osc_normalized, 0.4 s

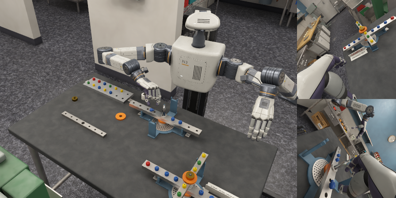R 471 -98 115, 41 31 -86, 8 92 37, 23, tips 15 20 125, 15 74 126, 7 43 74, -10 40 66, -21 39 59. L 557 383 213, 0 0 -100, -100 0 0, 96, tips 15 12 123, 21 -106 124, 4 -106 125, -13 -107 122, -28 -104 102. Base. Camera 1465 308 971, -73 -32 -61, -41 91 2

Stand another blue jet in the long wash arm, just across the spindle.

[-0.001, -0.022, -0.007, -0.012, -0.181, 0.424, 0.52, 0.000, 0.000, 0.000, 0.000, 0.000, 0.000, 0.000, 0.000, 0.000, 0.000, 0.000, 0.000, 0.000, 0.000, 0.000, 0.000, 0.000, 0.000, 0.000, 0.000, 0.000, -1.00, 0.000, 0.000, 0.000, 0.000, 0.000, 0.000, 0.000, 0.000, 0.000, 0.000, 0.000, 0.000, 0.000, 0.000, 0.000, 0.000, 0.000, 0.000]
